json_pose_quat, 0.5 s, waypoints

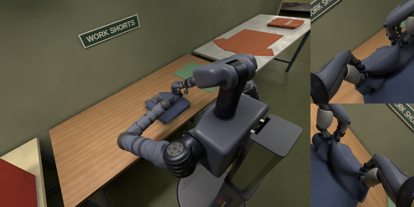R 564 -204 242, 33 5 -94, 86 40 32, 2, tips 18 32 123, 21 49 125, 3 48 126, -13 47 121, -28 49 110. L 562 -51 239, 33 -19 -93, -91 18 -36, 1, tips 17 -29 124, 21 -45 124, 4 -44 124, -12 -47 122, -28 -83 110. Base. Camera -113 380 1013, 63 -36 -69, -62 -77 -16
{"right": {"position": [0.564, -0.204, 0.242], "rotation": [0.125, 0.534, 0.829, 0.112], "gripper": 0.002, "thumb": [0.018, 0.032, 0.123], "index": [0.021, 0.049, 0.125], "middle": [0.003, 0.048, 0.126], "ring": [-0.013, 0.047, 0.121], "little": [-0.028, 0.049, 0.110]}, "left": {"position": [0.562, -0.051, 0.239], "rotation": [0.070, -0.613, 0.766, -0.180], "gripper": 0.001, "thumb": [0.017, -0.029, 0.124], "index": [0.021, -0.045, 0.124], "middle": [0.004, -0.044, 0.124], "ring": [-0.012, -0.047, 0.122], "little": [-0.028, -0.083, 0.110]}, "base": [0.000, 0.000, 0.000]}

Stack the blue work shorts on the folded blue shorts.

{"right": {"position": [0.520, -0.204, 0.211], "rotation": [0.135, 0.559, 0.803, 0.154], "gripper": 0.000, "thumb": [0.021, 0.072, 0.102], "index": [0.018, 0.024, 0.112], "middle": [0.006, 0.035, 0.118], "ring": [-0.012, 0.047, 0.121]}, "left": {"position": [0.517, -0.051, 0.208], "rotation": [0.095, -0.607, 0.764, -0.198], "gripper": 0.000, "thumb": [0.021, -0.067, 0.105], "index": [0.018, -0.024, 0.112], "middle": [0.005, -0.035, 0.118], "ring": [-0.012, -0.047, 0.121]}}
